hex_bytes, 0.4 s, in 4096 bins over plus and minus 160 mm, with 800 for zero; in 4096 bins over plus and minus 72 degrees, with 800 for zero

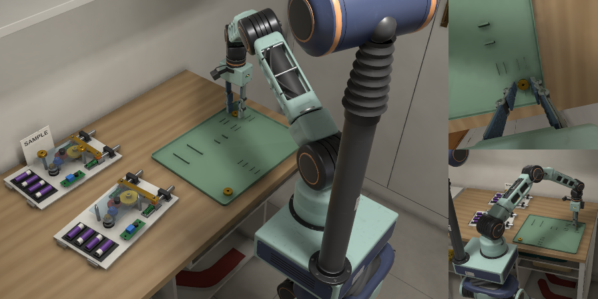R 39 1034 1451, 0 100 0, -76 0 64, 37. Base. Camera 1068, 0 64 77, 100 0 0

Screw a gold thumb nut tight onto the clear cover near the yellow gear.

8027FF804800800800E02800800800
